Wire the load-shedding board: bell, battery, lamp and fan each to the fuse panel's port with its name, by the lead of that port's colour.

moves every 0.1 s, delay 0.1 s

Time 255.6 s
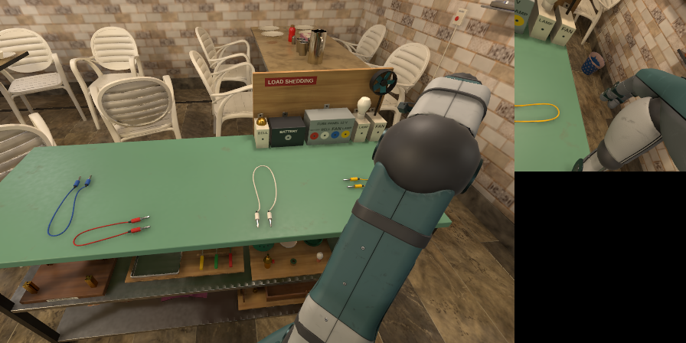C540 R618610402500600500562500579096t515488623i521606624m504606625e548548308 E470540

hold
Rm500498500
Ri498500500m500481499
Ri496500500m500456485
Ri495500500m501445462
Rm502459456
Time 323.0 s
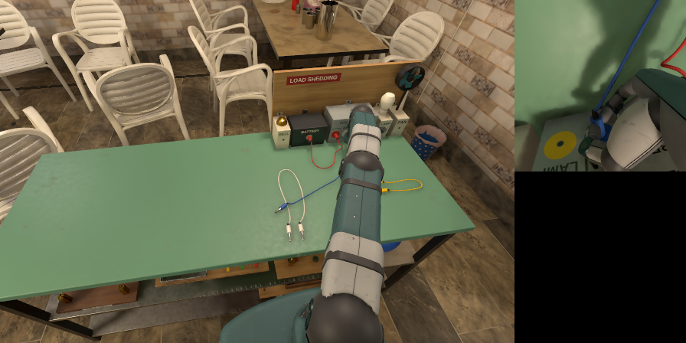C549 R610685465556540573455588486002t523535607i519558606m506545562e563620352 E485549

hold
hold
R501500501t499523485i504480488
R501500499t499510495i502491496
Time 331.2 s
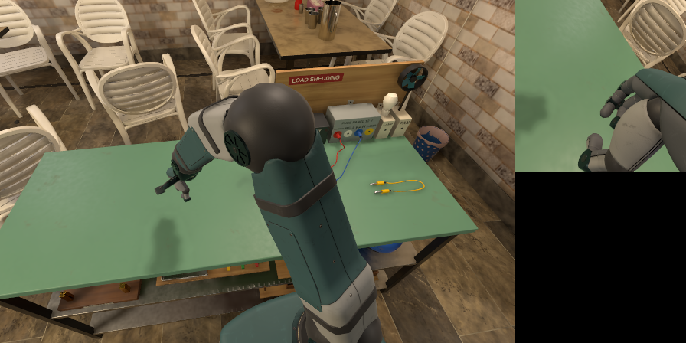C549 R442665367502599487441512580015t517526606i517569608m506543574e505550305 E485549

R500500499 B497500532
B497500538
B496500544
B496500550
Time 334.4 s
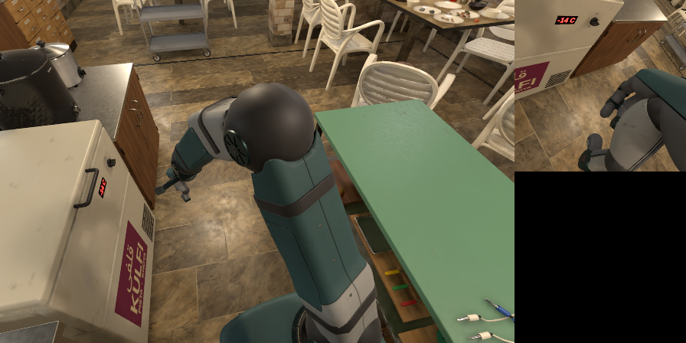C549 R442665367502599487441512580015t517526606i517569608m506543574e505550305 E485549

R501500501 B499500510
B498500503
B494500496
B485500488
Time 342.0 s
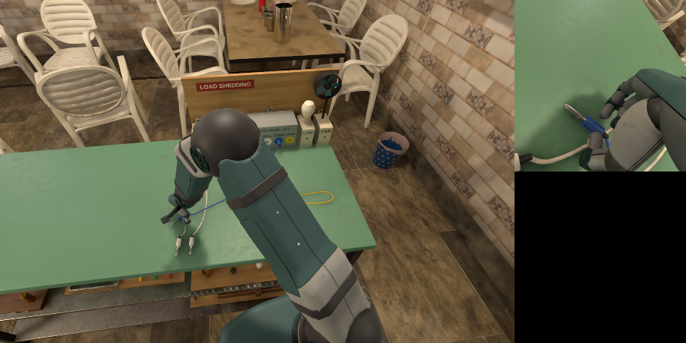C549 R437696365504599487437513577012t517528606i518565607m506543573e490566317 E485549

R500504500t500500501i500500501m500500501
Rm500500501
hold
R500500500t501505500i501495500
hold
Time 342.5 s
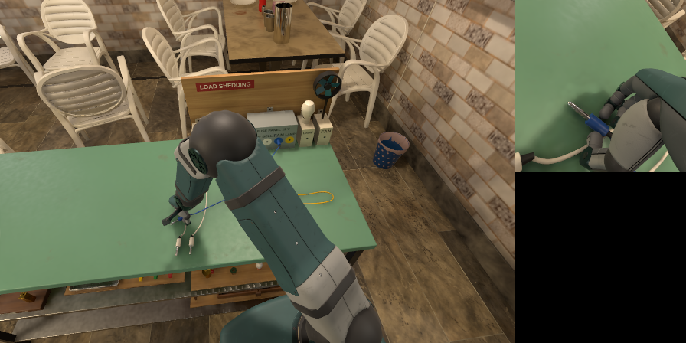C549 R437697365504599487437512577011t517528607i518565608m506543574e489567318 E485549

Ri500494499
Ri500494500
hold
Rt500498499i500499499
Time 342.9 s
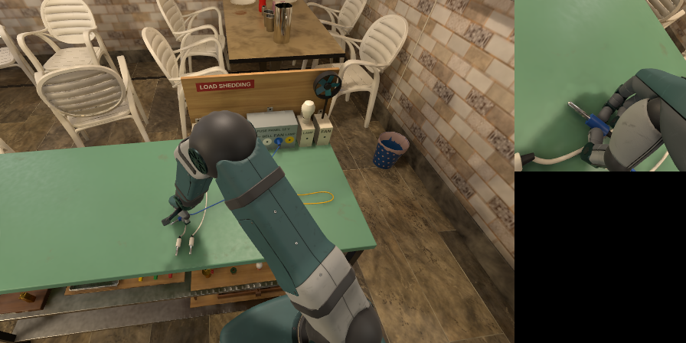C549 R437697365504599487437512577004t518533607i518559608m506543574e489567318 E485549

Rt500500498i501499498m500500498
Rt500501498i500499498m500500497
Rt500503499i500498499m500500497
Rm500500497
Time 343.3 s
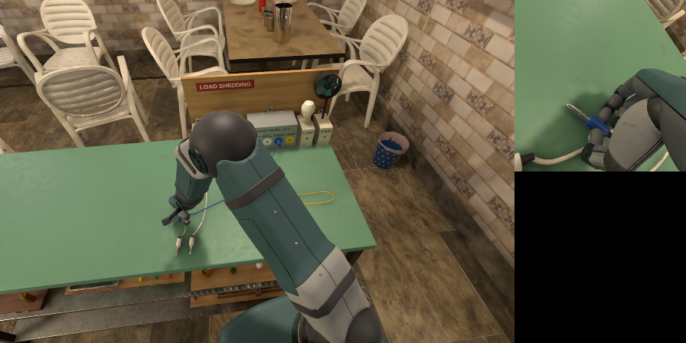C549 R437697365504599487437512577004t518532606i518558607m507543572e489567318 E485549

Rm500500497
Ri500497499m500500497
Rt500502499m500500497
R500500501m500501498
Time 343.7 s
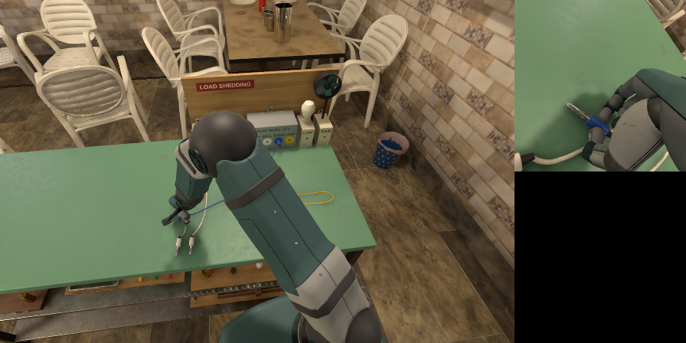C549 R437697365504599487437512577003t518533606i518558607m507543569e489567318 E485549

R498501505499505503500t500501500
R495501511498511506500i500498499m500500501
R493501515498515509500t500499500
R492501516498518512500i500498500m500500502
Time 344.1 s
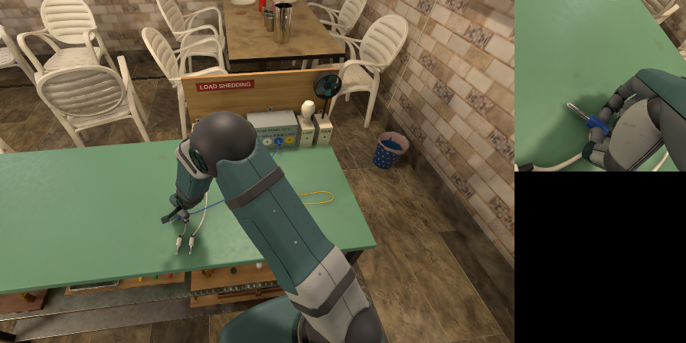C549 R436697367498599486442511581003t518533606i518558608m507544567e489568319 E485549

R493502514498519514500m500500502
R495502512499518515500
R497502508500517517500m500500502
R499502504501515518500
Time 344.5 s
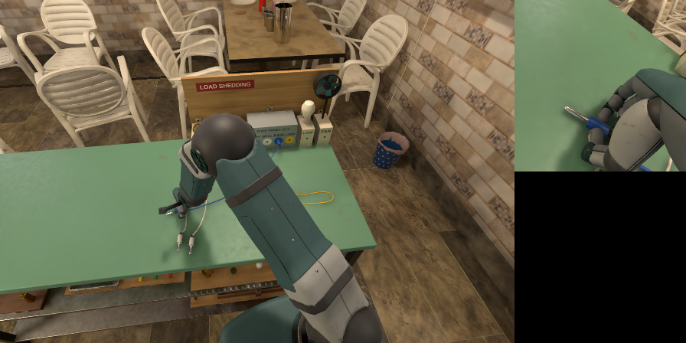C549 R432698373476596486464505593003t518532606i518557608m507544569e489571322 E485549

R500502501501512516500i500499499
R501502500501509513500
R501502500501505508500
hold
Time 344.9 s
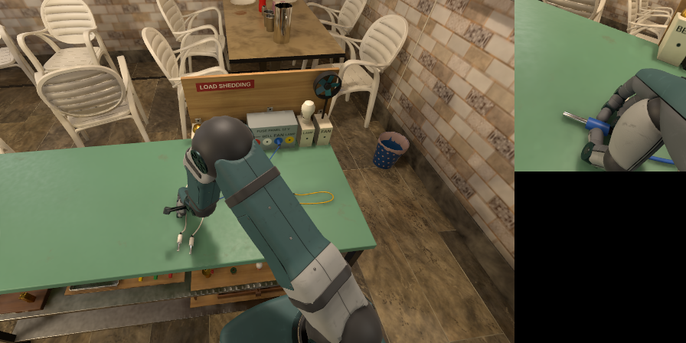C549 R430698374452588494482497598004t518532606i518558608m507544571e488574323 E485549

Rm500500501
hold
Rt500502500
Rt500506498i501494497m500500499
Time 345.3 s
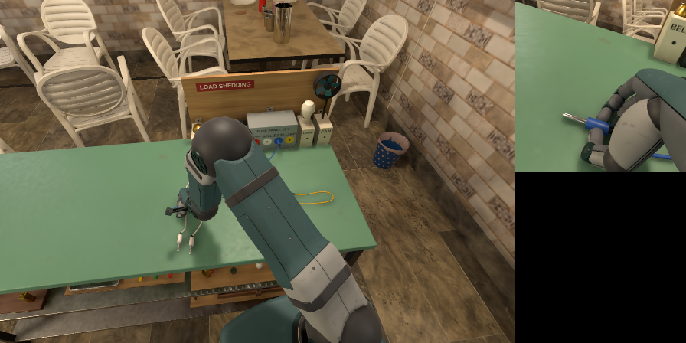C549 R430698374450586495484496599004t518532606i518558608m507544571e488574324 E485549

Rt501510496i502490495m500500497
Rt501512494i503488493
R500500500t501512494m500500497
R500497500t501513494i501488493m500500497
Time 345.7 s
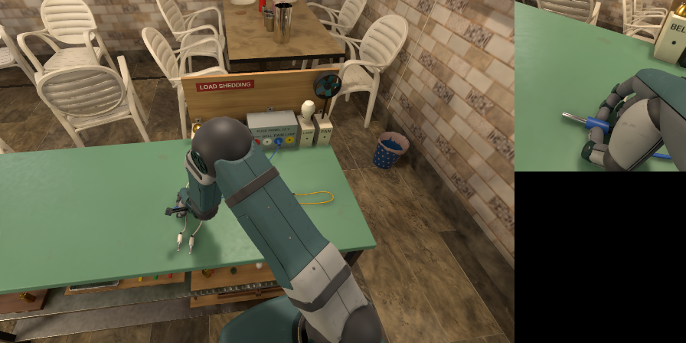C549 R430698374450586495484496599002t518533606i523557608m507544568e488574324 E485549

R501492500m500500497
R503484501500501500500m500500497
R507478503499502500500
R518477507498505500500m500501498
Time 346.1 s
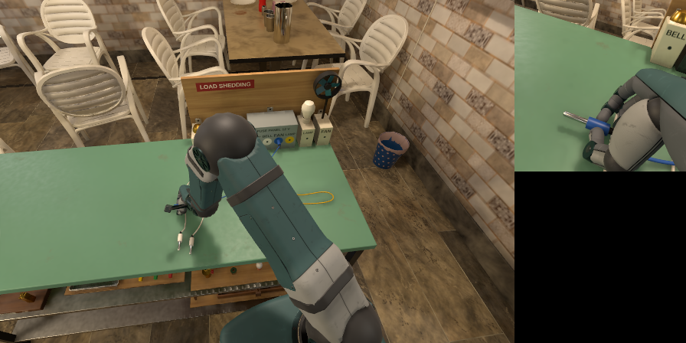C549 R432692375450586495485497599002t518534606i519556607m507544565e491569321 E485549

R530479512496509500500
R541484516495512501500
R547489519494514501500
R550492520494516501500
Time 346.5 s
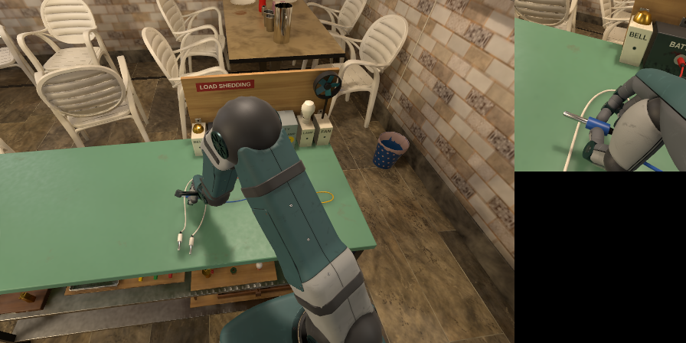C549 R447685381448585497501504600002t518534606i519556607m507545563e500562321 E485549

R551493521494516502500
R552494521494516502500
R552494520494516502500
R552494520494517502500
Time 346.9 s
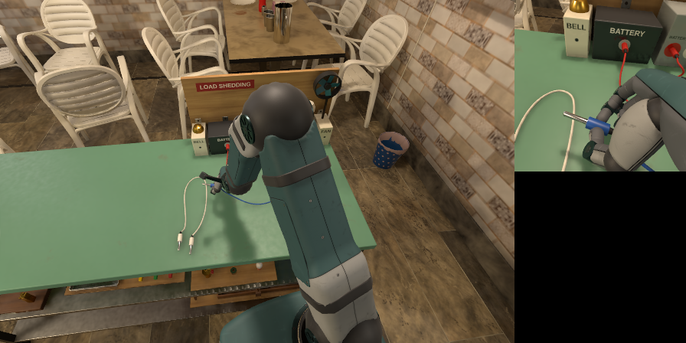C549 R466682389446584502522512597002t518534606i519556607m507545563e508559322 E485549

R552494521494517502500
R552495521494517502500
R552496520494517502500
R552496520495517502500
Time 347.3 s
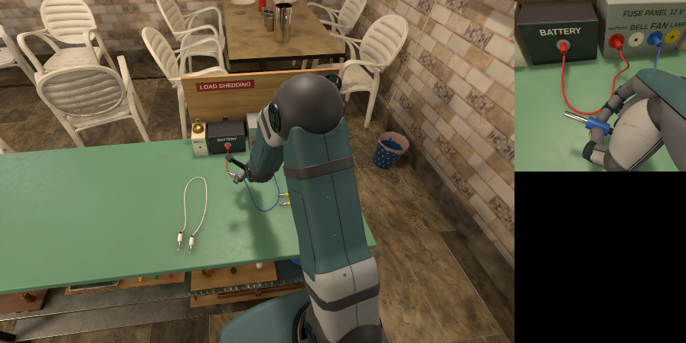C549 R489680398444582509547523585002t518534606i519556607m507545563e520556324 E485549

R553496520495517503500
R553497520495517503500
R552497520495516503500
R552498519495516503500
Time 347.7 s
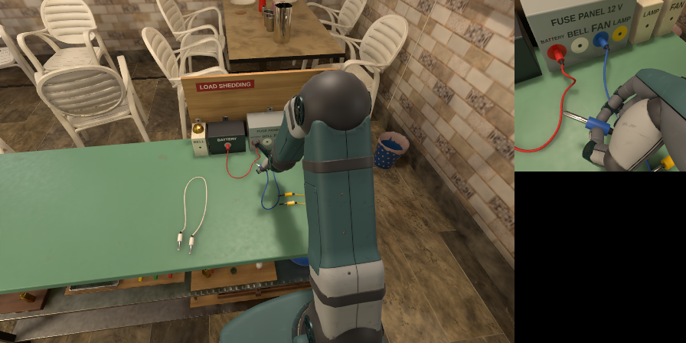C549 R507678406443581516563530572002t518534606i519556607m507545563e527556325 E485549

R553498519496516503500
R553498520496516503500
R553499520496516503500
R552499519496516504500
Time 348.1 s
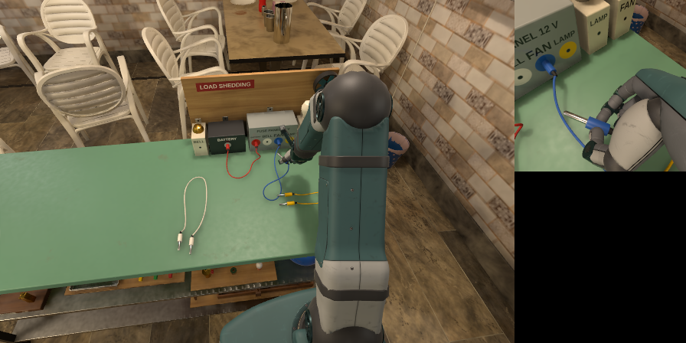C549 R531677416444579525577539550002t518534606i519556607m507545563e538559329 E485549

R552500519496516504500
R552500519496515503500
R552501519496514503500
R552501519496515503500
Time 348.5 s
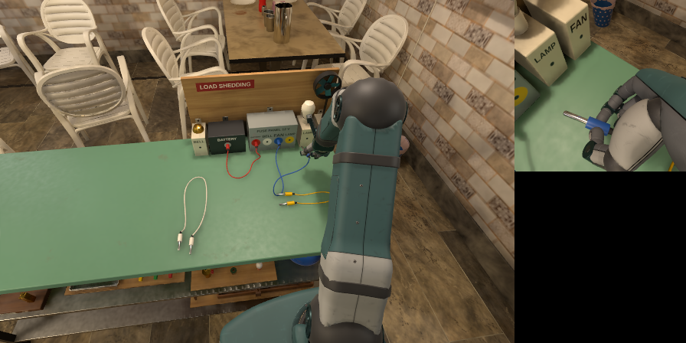C549 R550677424446578532583545532002t518534606i519556607m507545563e544562332 E485549

R551502519497514504500
R544507521498512503500
R535512524498509502500
R522516524
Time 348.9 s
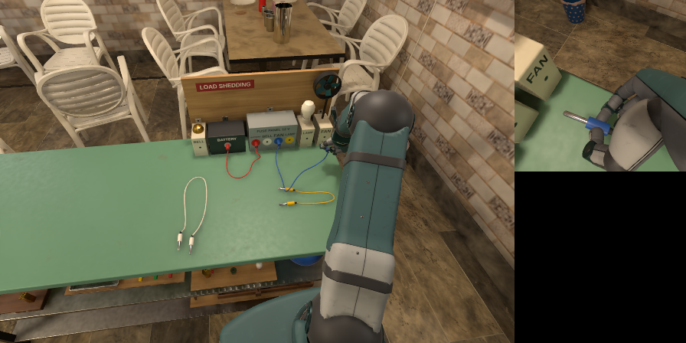C549 R570680435449577538585551512002t518534606i519556607m507545563e554574339 E485549

R512517522
R505514516
R503509510
R501504505
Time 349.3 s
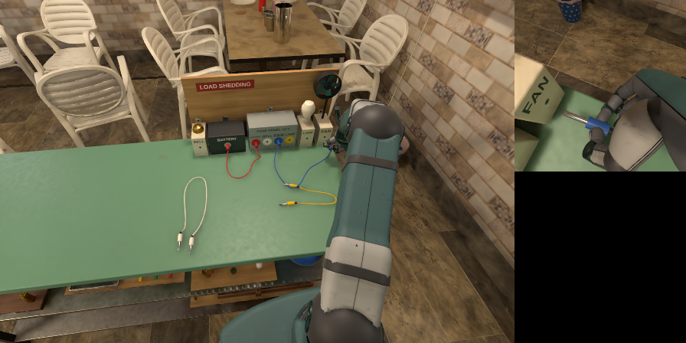C549 R574686442449577538585551511002t518534606i519556607m507545563e556583344 E485549

hold
R500500500t503513493m500500499
hold
R500500501500501500500
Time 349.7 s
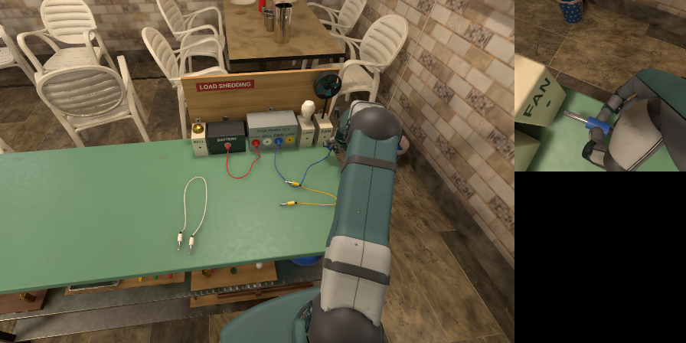C549 R574686442449577539585551511002t518534606i519557607m507545563e556584345 E485549

R499501504498503502500
R499501506497504503500
R499501508497503502500
R499501508
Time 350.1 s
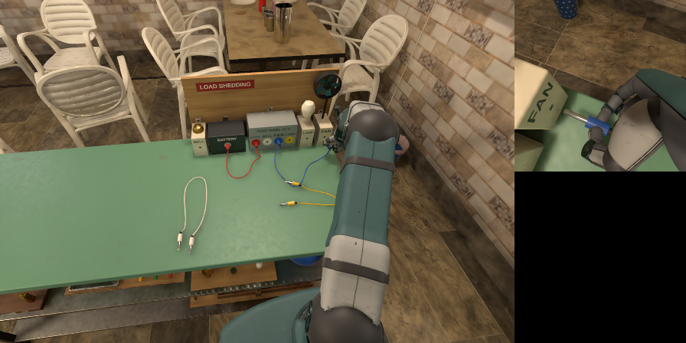C549 R574687444448577538584554506002t519534606i519557607m507545562e556587346 E485549

R499500509
R498500509
R498500510
R499500509500500500500
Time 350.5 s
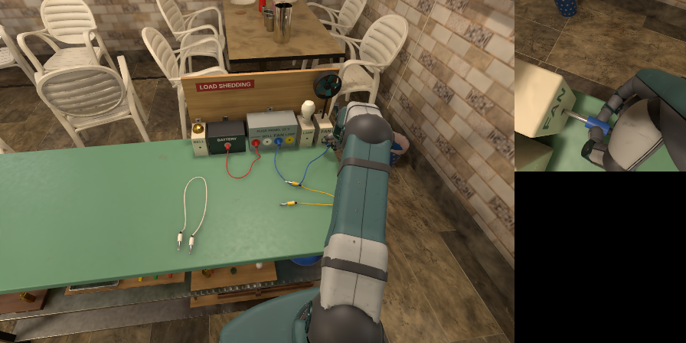C549 R573687448448576538584554506002t519534606i519557607m507545562e556591348 E485549

R500500506
hold
hold
R500500501
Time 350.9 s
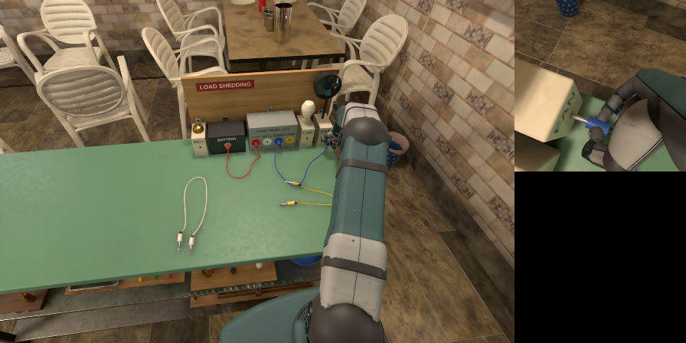C549 R573687450448576538584554506002t519534606i519557607m507545562e556592349 E485549

Rt503519489i504483489m500500501
R500500503t503525483i505478483
R500500505i506477483
R499500508t504526482
R499500511i506476482m500500499
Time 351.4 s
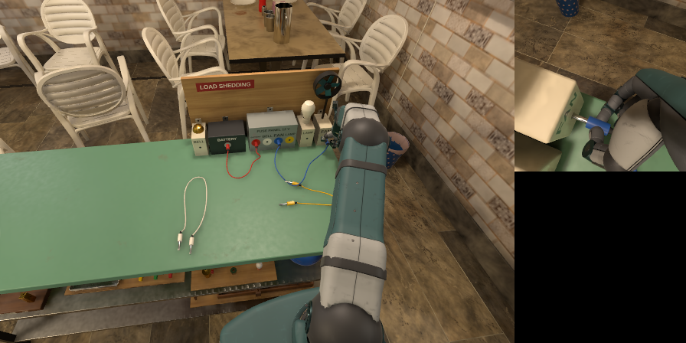C549 R573687451448576538584554506002t518534606i519557608m507545563e555593349 E485549

R499501512
R499500513
R498500516500500500500
R498501516
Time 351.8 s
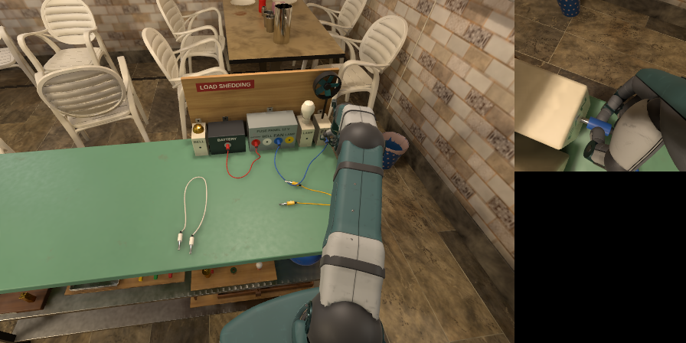C549 R572687455447576538584555506001t517535606i518557608m507545562e555599352 E485549

hold
R499500510501500500500t505525482
hold
hold
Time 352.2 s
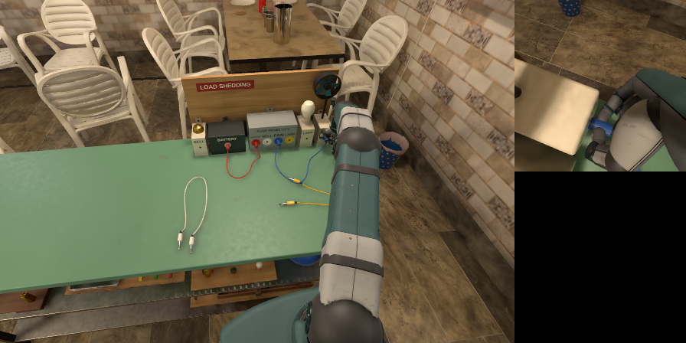C548 R572687457447576538583555505001t515535606i518557608m507545562e555601352 E485549

R500501504500500500500t505521487i505480486
R500501500t502508496i502491495
R500501500t500499500i500501500
R500501500t500497500i500503500
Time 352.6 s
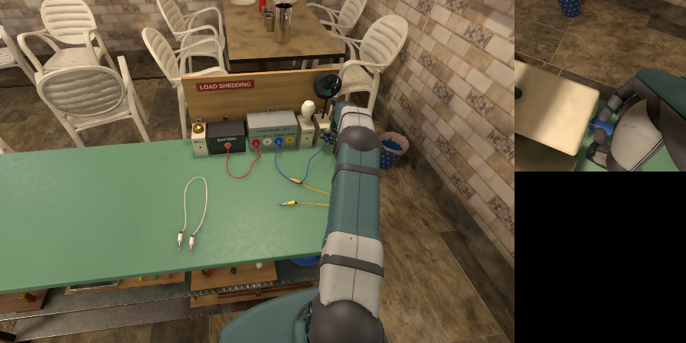C549 R572687456448576539583555505001t515535606i519557608m507545562e555599351 E485549

Rt500495500i499504500
R500500501t500489500i498511499m500499505
R501497499500500500500t502489500m500498507
R503493497t502496500i499506499m500499509
